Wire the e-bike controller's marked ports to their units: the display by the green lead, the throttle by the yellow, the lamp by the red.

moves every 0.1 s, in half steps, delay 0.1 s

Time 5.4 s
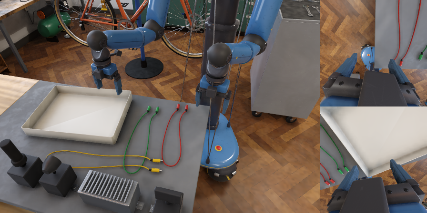C543 R439651442500600500410500543094e489611502 L544651409500600500410500543094e595615467

hold
B500499502
B498497509
B496493518
B495489527
B494486535
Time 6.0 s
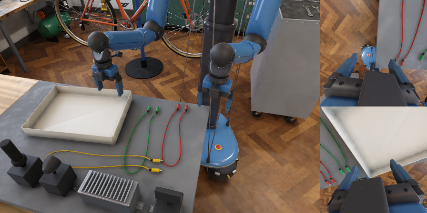C543 R441651439500600500408500540094e488611501 L547651410500600500408500540094e595615469

B492483543
B491480550
B490477557
B489475564
B488473569
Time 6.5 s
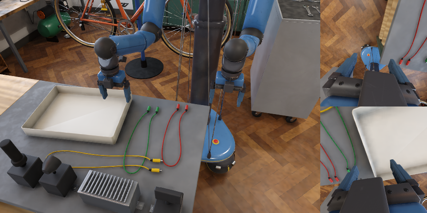C543 R451651426500600500402500522094e486611496 L560651417500600500402500522094e596615482

B488471573
B487470576
B487469579
B486468580
B486468580
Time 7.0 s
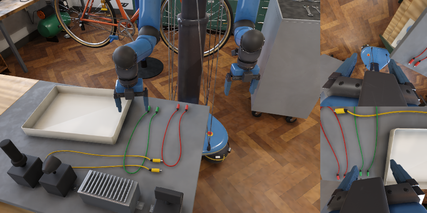C543 R470651409500600500400500493094e484611486 L578651432500600500400500493094e594615505

B487468580
B487468579
B487470576
B488472572
B489473568
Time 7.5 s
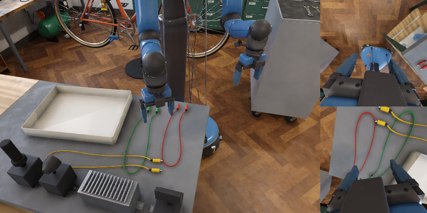C543 R495651399500600500407500464094e485611476 L591651453500600500407500464094e584615527

B489475563
B490478557
B491481550
B492483542
B493486534
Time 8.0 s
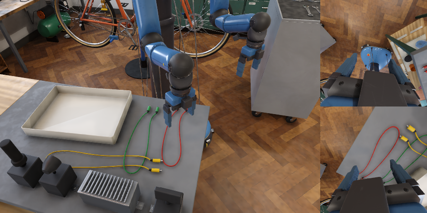C543 R514651396500600500417500444094e488611469 L596651469500600500417500444094e573615541

B495490526
B497494517
B499497508
hold
hold
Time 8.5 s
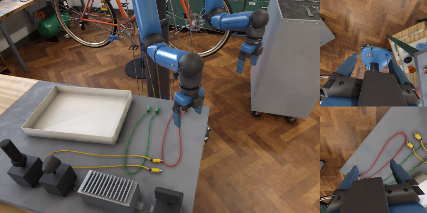C543 R520651395500600500421500438094e489611466 L597651475500600500421500438094e568615546

hold
hold
R487504489499492497495
R473508472495482496482
R456514454492472493500
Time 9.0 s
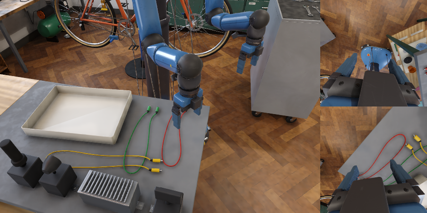C543 R519651394501600499424500435094e489611466 L597651475500600500421500439094e568615546

R443520439489462490468
R433524429489456488500
R430524426490454486482
R428524425491452484500
R427524427491452482487
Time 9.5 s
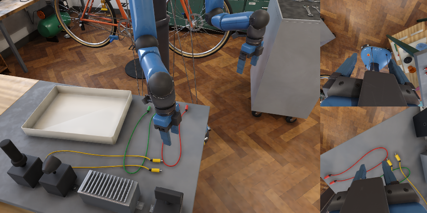C543 R502658376514599494454501411048e482609459 L597651475500600500421500439094e568615546

R431522430493454483500
R437518437494458485495
R453514452496468488500
R468508470496480492500
R484502486499490497500
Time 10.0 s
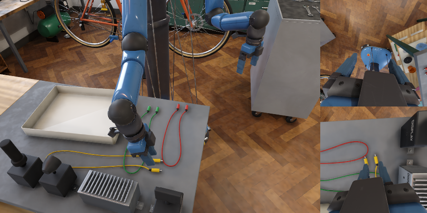C543 R486663359530595497490501401030e473598441 L597651475500600500421500439094e568615546

hold
R502498501
hold
hold
hold
R507516498
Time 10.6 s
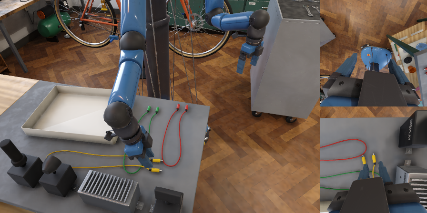C543 R485663358531595498492500400030e472596438 L597651475500600500421500439094e568615546

R513534498498498499500
R515546499
R515550499500498500500
R509544499
R503532499
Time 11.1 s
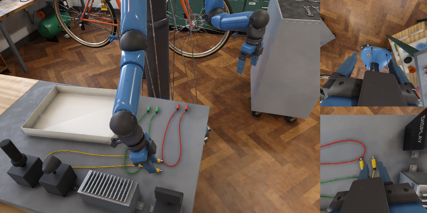C543 R488673358531595498494500400030e473593435 L597651475500600500421500439094e568615546

R500516500
hold
hold
R500500500500500500470
hold
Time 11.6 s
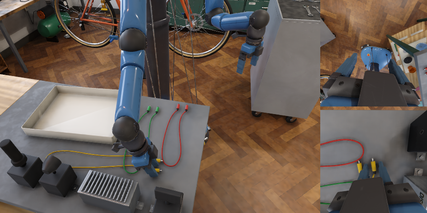C543 R489677358531595498494500400030e473591433 L597651475500600500421500439094e568615546

hold
hold
hold
hold
hold
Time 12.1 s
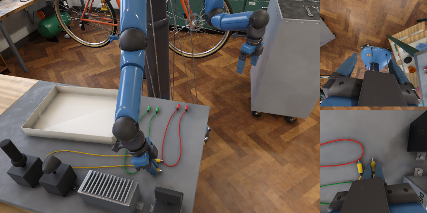C543 R489677358531595498494500400011e473590432 L597651475500600500421500439094e568615546

hold
R491482501500504500500
R480462504500508500500
R463444509500514500500
R446434511500524500500 L499498502
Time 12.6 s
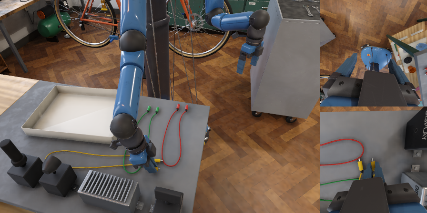C543 R487673358531595497491500400011e472594436 L597651475500600500421500439094e568615546

R425446515501538498500
R408468516501552498500
R399488517500558500500
R396498516500560500500
R398502516500562500500
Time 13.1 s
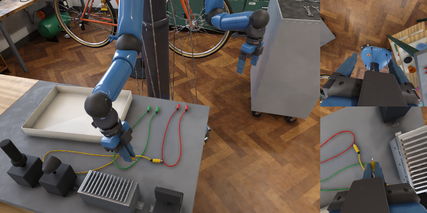C543 R466662361528595485454500411011e466602448 L597651475500600500421500439094e568615546

R397502518500562500500
R396502520502562501500
R395500517500562500500
R397500518500560500500
R397502518500560500500
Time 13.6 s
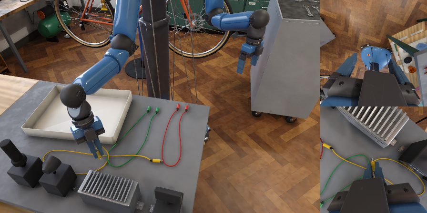C543 R437662366515595472412500453011e459605456 L597651475500600500421500439094e568615546

R396502520501560503500
R398500521502560501500
R405500519500556500500
R416500518499550502500
R437500513499536502500
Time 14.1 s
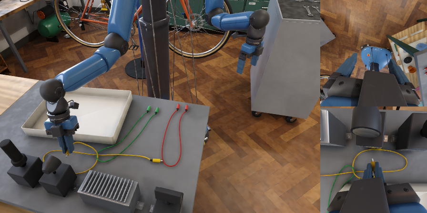C543 R409663371499595469400501507011e451604457 L597651475500600500421500439094e568615546

R460500507500524500500
R480500504
hold
hold
R502498501
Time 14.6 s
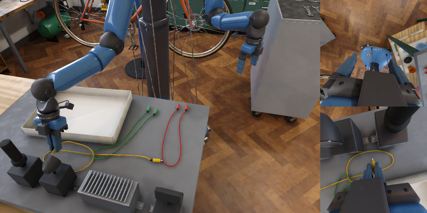C543 R399663373492595470404501527011e448603457 L597651475500600500421500439094e568615546

hold
hold
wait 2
R480504502
R460508506502502501500
R446510505
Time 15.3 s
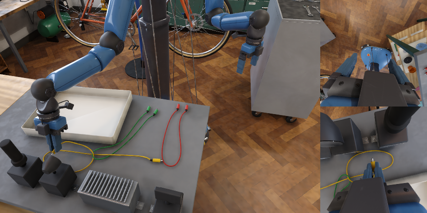C543 R398663373492595470404501526011e447602456 L597651475500600500421500439094e568615546

R441512506
R449514500
R462512494499498502500
R479506487
R491502482
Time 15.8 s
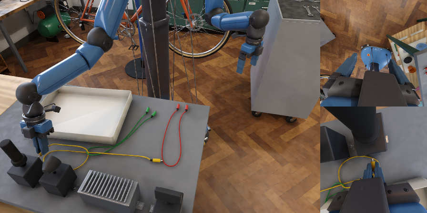C543 R384667373492595470404500527011e438595451 L597651475500600500421500439094e568615546

R496500482
R496500482
R494498479
R493500477
R492500478
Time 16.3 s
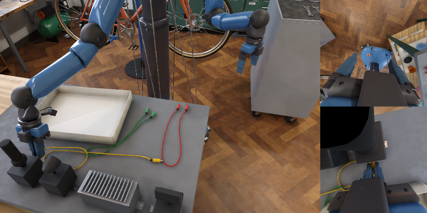C543 R382667369492595471404500527011e435589446 L597651475500600500421500439094e568615546

hold
hold
hold
R497500491
R499500496
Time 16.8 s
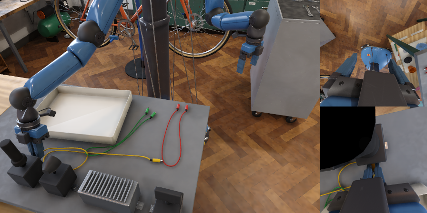C543 R382667368492596472404500527011e434588444 L597651475500600500421500439094e568615546

R500498500
R501498504
hold
hold
hold
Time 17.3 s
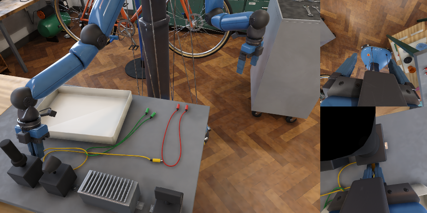C543 R382667368491595470404500526011e436591446 L597651475500600500421500438094e568615545

hold
R503498505500500500519
hold
hold
R501498504
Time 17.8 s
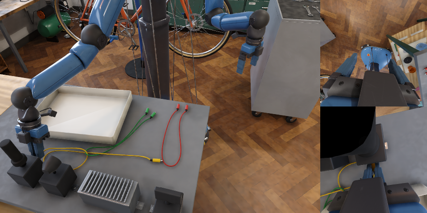C543 R382667368491595470404500527013e436591447 L597651475500600500421500439094e568615546

hold
hold
R500498500
R503480505
R509462511501498498500
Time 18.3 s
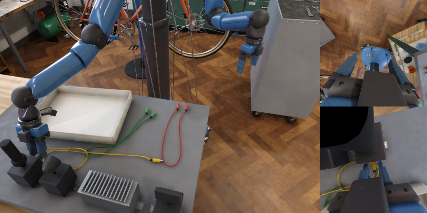C543 R382667369491595470404500527030e436591447 L597651475500600500421500439094e568615546

R533450515501488498500
R559448513500474500500
R585472505500462500500
R602496496500452500500
R610510493502448501500
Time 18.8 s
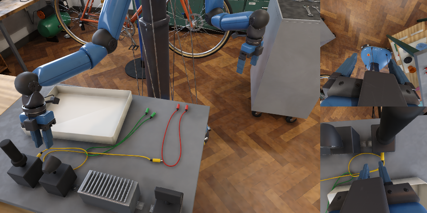C543 R394656372497595469400500509030e444600454 L597651475500600500421500439094e568615546

R608512492502448501500
R608510492501448498500
R608508494501448498500
R608506494501448498500
R608508494501448498500
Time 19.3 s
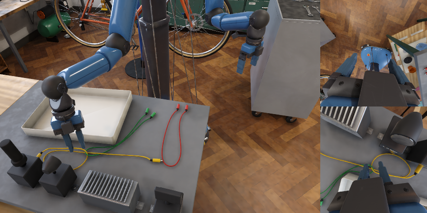C543 R424659370511595472408500461030e455605457 L597651475500600500421500439094e568615546

R607508496499448497500
R607508496498448499500
R605508495500448500500
R605508495501448498500
R605508495501448498500
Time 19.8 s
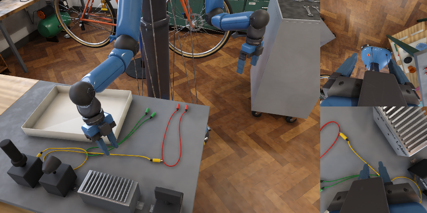C543 R453661369524595481438500421030e463607457 L597651475500600500421500439094e568615546

R602508496500450500500
R598506497500452500500
R587504498500456500500
R566504499501468498500
R544502500501478498500
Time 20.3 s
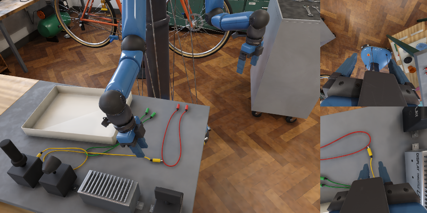C543 R481663368530595494480500402030e471605451 L597651475500600500421500439094e568615546

R522500499
hold
R500500500500500500500
hold
R500502500
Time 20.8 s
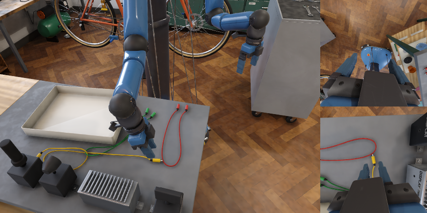C543 R487664368531595497490500400030e473603449 L597651475500600500421500439094e568615546

R504514501
R508530501498498499500
R513544500
R513550500500498500500
R506544500
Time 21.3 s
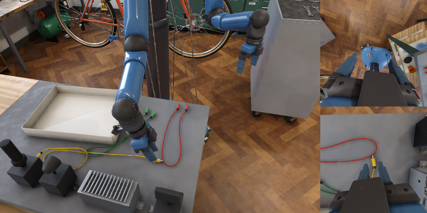C543 R489670368531595497491500400030e474603449 L597651475500600500421500439094e568615546

R502530501
R500516500
hold
R499500502500500500470
hold
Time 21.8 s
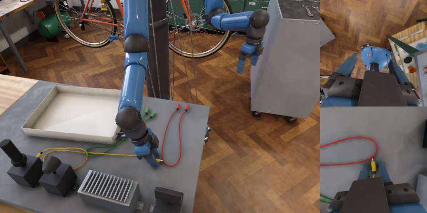C543 R489677368531595498492500400030e474602447 L597651475500600500421500439094e568615546

hold
R500500500
hold
hold
hold
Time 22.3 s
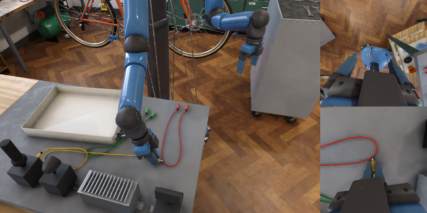C543 R489677368531595498492500400011e474602447 L597651475500600500421500439094e568615546

hold
hold
hold
R494486498500506500500
R485468493500516500500
R475450487500530500500
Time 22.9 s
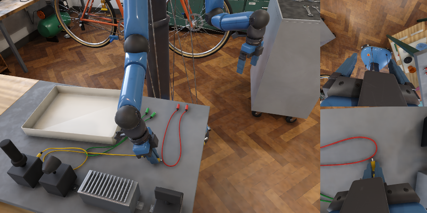C543 R489675368531595497489500401011e474603448 L597651475500600500421500439094e568615546

R467440485500542500500
R465450484500552500500
R465468484500560500500
R466482482500562500500
R465490484500562500500
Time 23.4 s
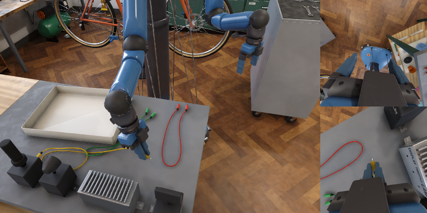C543 R480663363526595483445500417011e472605452 L597651475500600500421500439094e568615546

R467494485500562500500
R467496485498562499500
R467498487500562500500
R467500487500562500500
R468500487500560500500
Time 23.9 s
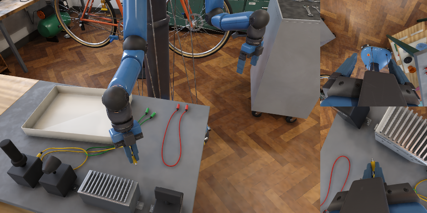C543 R470662359512595472408500462011e471607455 L597651475500600500421500439094e568615546

R468502489500562500500
R468500489499562502500
R470500490499556502500
R477500492500544500500
R483500494500532500500
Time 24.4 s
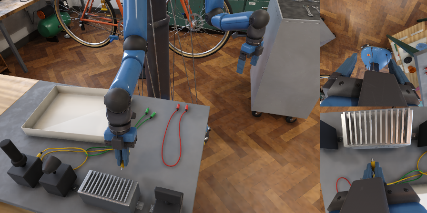C543 R462662356495595469401500516011e472606454 L597651475500600500421500439094e568615546

R491498497500516500500
hold
hold
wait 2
R498512493
R495526484500502500500
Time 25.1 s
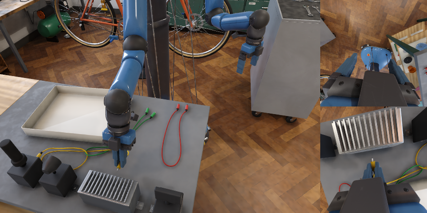C543 R460662355492595470404500526011e472605453 L597651475500600500421500439094e568615546

R494524479
R495514477
R494506479
R495500484
R494498485
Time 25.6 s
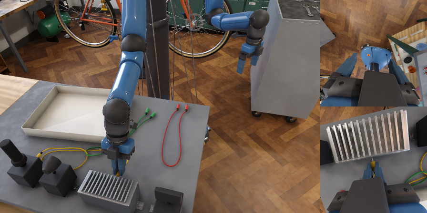C543 R459667350491595470404500527011e471602446 L597651475500600500421500439094e568615546

R497498484
R496498480
R495500477
R494500479
hold
